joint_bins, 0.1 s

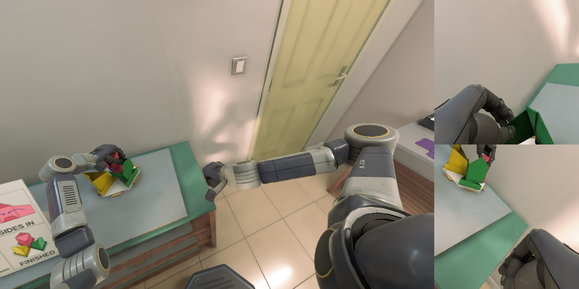R joints 46 86 -112 121 32 -49 72, 429 -66 144, 9 9 -99, 88 47 12, 0, tips 21 44 81, 17 48 125, 6 44 74, -10 40 66, -22 39 59. L joints 28 40 -7 68 45 -66 -43, 656 311 141, 30 -17 -94, -89 31 -34, 0, tips 15 -41 124, 23 -53 125, 6 -52 125, -10 -43 56, -22 -42 51. Torso joints 590. Base. Camera 114 -19 675, 70 -17 -70, -23 -97 0

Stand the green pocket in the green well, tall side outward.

128 128 128 128 128 128 128 0 128 128 128 128 128 128 128 128 128 128 128 128 128 128 128 127 120 130 138 122 133 141 0 128 128 128 128 128 128 128 128 128 128 128 128 128 128 128 128 128 128 128
